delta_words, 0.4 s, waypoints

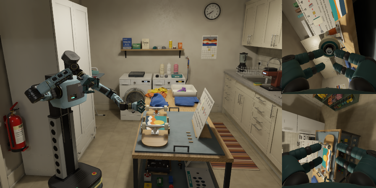R -305 345 1357, 70 61 -37, -67 74 -5, 30, tips 19 -23 109, 19 23 109, -19 23 109, -19 -23 109. L 43 623 1835, 100 0 -9, 3 93 36, 19, tips 19 18 109, 19 -18 109, -19 -17 109, -19 17 109. Base. Camera 738, 0 26 96, 100 1 0

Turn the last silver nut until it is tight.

R right 0 open 1t500500500i500500500m500500501r500500500 L left 1 down 19 near 3 tipnear 62 tipleft 5 open 1t500500500i500500500m500501499r500500499 B500500500
